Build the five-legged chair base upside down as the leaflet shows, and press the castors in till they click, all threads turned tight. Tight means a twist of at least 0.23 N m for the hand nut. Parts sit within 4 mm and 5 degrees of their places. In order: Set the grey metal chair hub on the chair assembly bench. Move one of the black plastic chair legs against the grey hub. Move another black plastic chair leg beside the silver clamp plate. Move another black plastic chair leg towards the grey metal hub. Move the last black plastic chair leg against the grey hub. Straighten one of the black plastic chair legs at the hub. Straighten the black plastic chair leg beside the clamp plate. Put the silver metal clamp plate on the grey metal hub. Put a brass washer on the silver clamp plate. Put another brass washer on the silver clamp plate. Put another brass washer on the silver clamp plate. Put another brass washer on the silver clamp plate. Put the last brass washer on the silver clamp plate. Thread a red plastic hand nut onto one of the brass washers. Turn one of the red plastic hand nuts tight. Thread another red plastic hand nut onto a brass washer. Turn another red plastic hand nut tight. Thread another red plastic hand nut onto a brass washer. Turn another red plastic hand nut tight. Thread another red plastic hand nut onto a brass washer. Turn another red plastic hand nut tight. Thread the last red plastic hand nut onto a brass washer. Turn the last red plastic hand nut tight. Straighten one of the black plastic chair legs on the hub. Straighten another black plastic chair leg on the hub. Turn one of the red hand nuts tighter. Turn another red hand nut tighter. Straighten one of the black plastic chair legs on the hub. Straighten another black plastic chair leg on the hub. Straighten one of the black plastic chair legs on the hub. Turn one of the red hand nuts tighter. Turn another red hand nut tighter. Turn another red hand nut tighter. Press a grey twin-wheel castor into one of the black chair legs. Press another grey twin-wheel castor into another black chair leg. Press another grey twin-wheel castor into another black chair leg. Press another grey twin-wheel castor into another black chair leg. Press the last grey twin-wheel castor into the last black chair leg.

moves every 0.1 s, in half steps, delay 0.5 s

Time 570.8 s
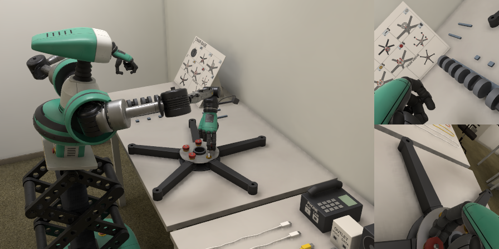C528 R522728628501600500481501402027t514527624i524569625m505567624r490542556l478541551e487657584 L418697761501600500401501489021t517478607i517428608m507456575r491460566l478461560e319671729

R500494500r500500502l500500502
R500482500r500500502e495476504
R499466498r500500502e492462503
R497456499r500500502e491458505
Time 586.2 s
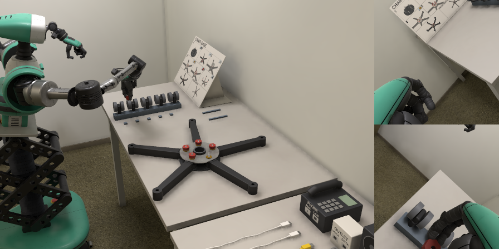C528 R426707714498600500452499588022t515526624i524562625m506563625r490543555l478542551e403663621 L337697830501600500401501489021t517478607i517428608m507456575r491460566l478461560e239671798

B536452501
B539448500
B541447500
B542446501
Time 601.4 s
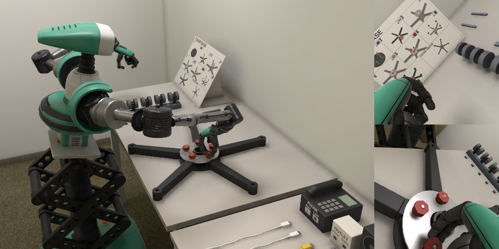C528 R517726611499600499432500573021t515530624i524565625m506567625r491540561l479540555e471661552 L417697781501600500401501489021t517478607i517428608m507456575r491460566l478461560e319671750

R504492500501592497500r500501499l500501499
R504492500502590499500
R504492500501590497500
R505492502501592497500m500490496r500501499l500501499
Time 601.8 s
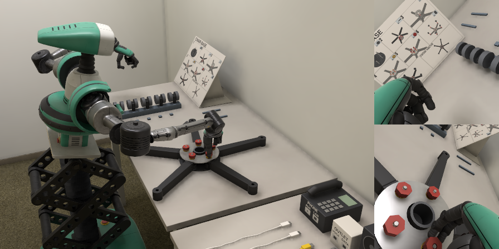C528 R517727611499600499510501600021t516530624i525565625m506567625r490541558l479540553e454667537 L417697781501600500401501489021t517478607i517428608m507456575r491460566l478461560e319671750

R505492502501594497500
R504492500502600499500
R504492500502608499500e579464548
R504494500500614500500t500524492
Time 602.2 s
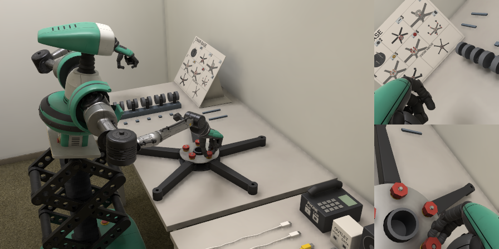C528 R517727611499600500570501571021t517529624i525565625m506565625r490542557l478541552e445670532 L417697781501600500401501489021t517478607i517428608m507456575r491460566l478461560e319671750

R506494500500618500500
R504496500498620501500e590460593
R504496499499622503500
R503498497497622503500t505525492i498492498e564484592
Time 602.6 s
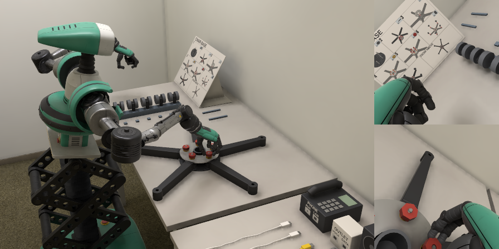C528 R517727612499600501599501510021t516529624i525564625m506565625r490543556l478542551e450668534 L417697781501600500401501489021t517478607i517428608m507456575r491460566l478461560e319671750

R501498497497614503500
R499498498497588503500e531496557
R499498498499564503500t507524491i498491497e516482537
R499498498499552503500e512480532
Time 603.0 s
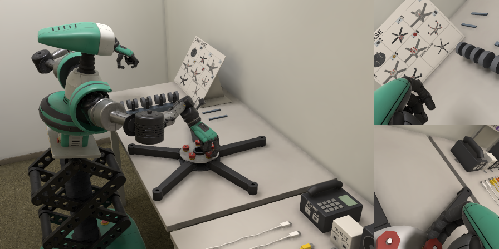C528 R517727612500600502574501433021t512528624i524562624m505565625r490543556l478542551e469660550 L417697781501600500401501489021t517478607i517428608m507456575r491460566l478461560e319672750

R499500498499550503500e510486528
R499500498499542503500e506470528
R499500498501524502500e501466521
hold
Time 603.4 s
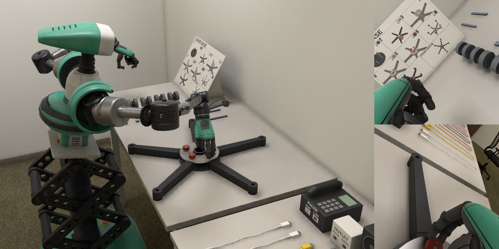C528 R517727612501600500505500400021t512529624i524563625m505566625r490543556l478542551e479659565 L417697781501600500401501489021t517478607i517428608m507456575r491460566l478461560e319672750

R499498498501502502500
hold
Rt503515496i498493498m500492497
Rt501504499i500498499m500498499
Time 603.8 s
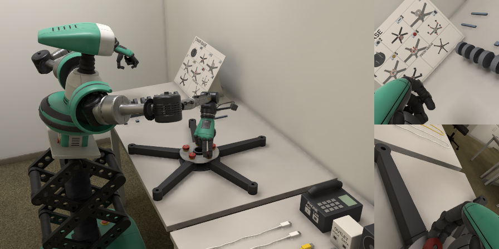C528 R517726612501600500470500405021t514530624i524564625m505566625r490543556l478542551e481654571 L417697781500600500401501489021t517478607i517428608m507456575r491460566l478461560e319672750

R499500498t500499500i500501500m500501500
Rt500499500i500502500m500502500
Rt500499500i500502500m500502500
Rt500499500i500503500m500502500
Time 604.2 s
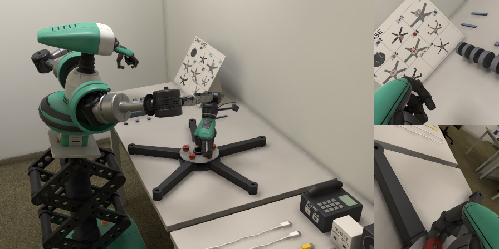C528 R517726612501600500466500406021t514530624i524564625m505566625r490543556l478542551e480652572 L417697781500600500401501489021t517478607i517428608m507456575r491460566l478461560e319671750

Rt501495500i500505500m500505500r500499502l500499501
Rt501494500m501504500r500497503l501497503
Rt501496500i500503500m501502500r500498506l500499504
Rr500499504l500499503
R500498500500492500500r500500503l501499505
R500494500500464500500r500500502l501499504
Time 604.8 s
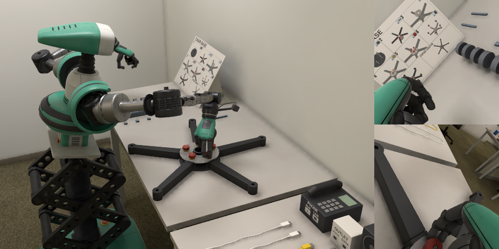C528 R517726611501600500466500406028t514526624i524567625m505569625r490543556l478542551e480652572 L417697781500600500401501489021t517478607i517428608m507456575r491460566l478461560e319671750

R499492498500434500500t500501500r500500502l501500504
R499490498499406498500r500500502l500500502e477486461
R498492501499390498500r500500502e467484446
R499492503499382498500r500500502e458506426
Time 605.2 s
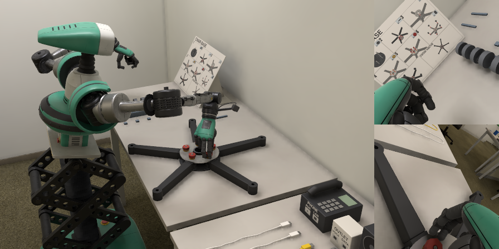C528 R517726611500600500466500406036t515521624i524571625m506572625r490540561l478540555e480652572 L417697781500600500401501489021t517478607i517428608m507456575r491460566l478461560e319671750

R499492503499380498500e447548402
R500492500499380498500e432572391
R500492496499382496500
R499494496499382496500
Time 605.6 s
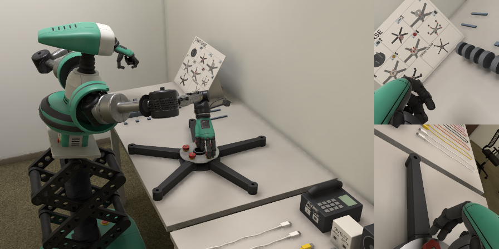C528 R518725611500600500520500402035t515522624i524571625m506572625r490540564l479539559e478650567 L417697781500600500401500489021t517478607i517428608m507456575r491460566l478461560e319672750

R499494498499384496500
R499496498499392498500
R500498496500400500500
R500500496500404500500
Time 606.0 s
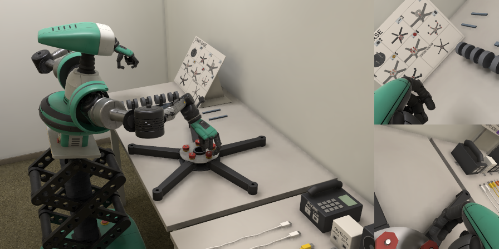C528 R517724612499600500588501452035t515522624i524571625m506572625r490540566l479539560e467657548 L417697781500600500401501489021t517478607i517428608m507456575r491460566l478461560e319672750

R501500497502408499500
R501500497501408502500
R502500499501408502500
R502502499501406502500
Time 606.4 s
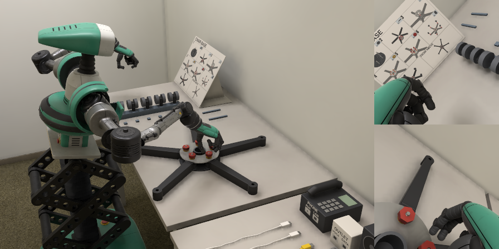C528 R517724612500600499595501532035t515522624i524571625m506572625r490540566l479539560e449669533 L417697781501600500401501489021t517478607i517428608m507456575r491460566l478461560e319672750

R502502499501398502500
R500502500500388504500e577462553
R500502500500382504500
R501504502501380502500e584468578
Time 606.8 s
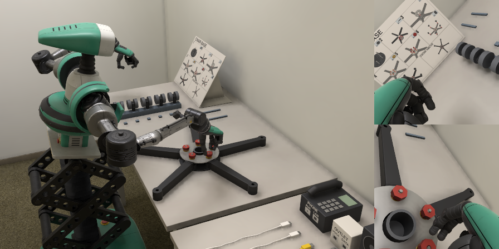C528 R517724611500600499553501585035t515522624i524571625m506572625r490540566l479539560e445671532 L417697781501600500401501489021t517478607i517428608m507456575r491460566l478461560e319672750

R498506501499378503500
R501504502499378503500
R501504502499380503500e560492587
R500506500498380501500
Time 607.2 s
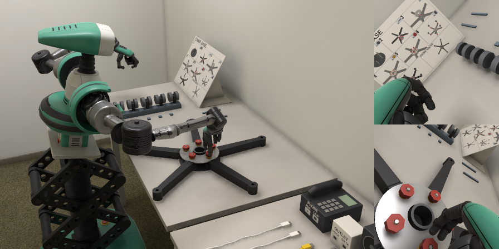C528 R517724611500600499480501598035t515522624i524571625m506572625r490540566l479539560e457665539 L417697781501600500401501489021t517478607i517428608m507456575r491460566l478461560e319672750

R500506500496380501500e536480574
R500508500496380501500
R501504502496410501500e514486539
R500502500496456501500
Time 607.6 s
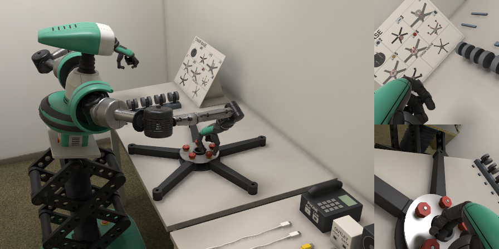C528 R517725611501600501412500547035t515522624i524571625m506572625r490540566l479539560e473661555 L417697781500600500401500489021t517478607i517428608m507456575r491460566l478461560e319671750

R500500500
hold
hold
hold
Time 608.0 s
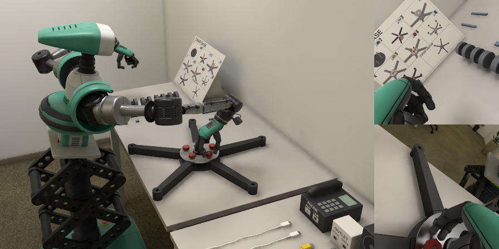C528 R517726611500600501407500464035t515522624i524571625m506572625r490540566l479539560e481658569 L417697781500600500401501489021t517478607i517428608m507456575r491460566l478461560e319672750

R500498500502502499500t500503500i499498500m500497500
R498498501t500508500i499492500m500491500
Rt500502500i500499500m500499500
R500500500500506500500t501510498i500496499m500496498r500501498l500501498
R500500500500530500500t502519495i499492498m500492497r500500497l501500497
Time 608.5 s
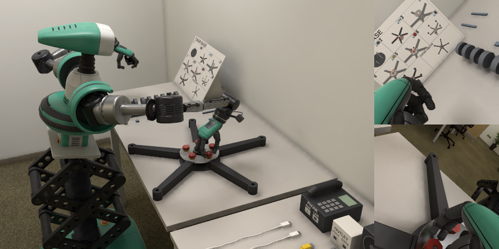C528 R517726611500600499411499455035t515522624i524571625m506572625r490540566l479539560e482657572 L417697781500600500401501489021t517478607i517428608m507456575r491460566l478461560e319672750

R500500500500560500500t502524492i499489497m500489496r500500497l501501497e494506483
R499500498500588500500r500500497l501501497
R497498499502608499500t503523492i498489497m500490497r500500497e476508447
R497498499502618499500r500500497l500500498
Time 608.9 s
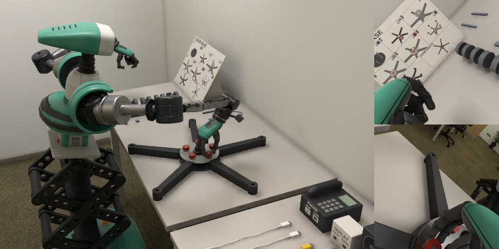C528 R517726612500600500410500455026t515526624i524567625m506567625r490540566l479539560e481657571 L417697781501600500401501489021t517478607i517428608m507456575r491460566l478461560e319672750

R498498501502622499500t504523492i498489497m499489496r500500497l500500498e451504420
R498498501502622499500l500500498
R500496500502622499500r500501498l500501498
R500496500502620499500
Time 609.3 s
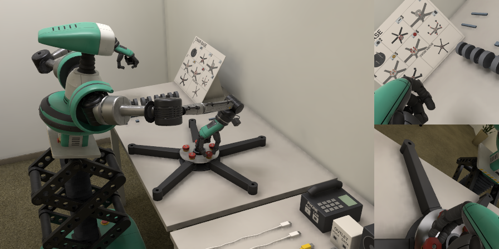C528 R517726612500600500400500493021t514529624i524566625m506566624r490540562l479540556e480659568 L417697781500600500401501489021t517478607i517428608m507456575r491460566l478461560e319672750

R500496500503620497500
R501494502503614497500m500490496r499501499l500501499
R501494502503606497500
R503494501503598497500
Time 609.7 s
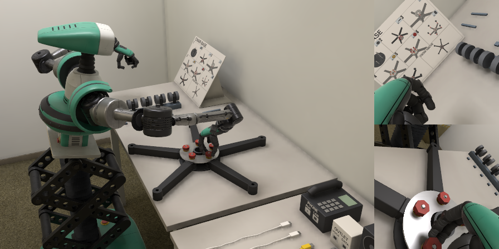C528 R517726612500600499430501571021t514529624i524565625m506565624r490540559l479540553e471660552 L417697781501600500401501489021t517478607i517428608m507456575r491460566l478461560e319671750

R503492501504592499500i498488496r500501499
R503492503502590499500
R503494503502590499500
R503492503501592497500
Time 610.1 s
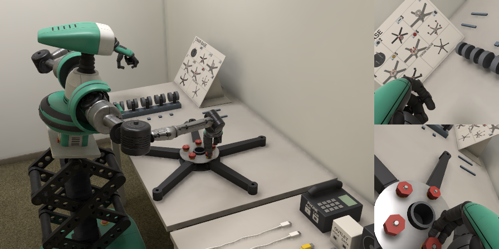C528 R517727611500600499499501600021t515530624i524566625m506565624r490541557l479541552e454666537 L417697781501600500401501489021t517478607i517428608m507456575r491460566l478461560e319671750

R503492503501596497500
R503494503502602499500
R503494503502608499500e579464548
R505494502500614500500
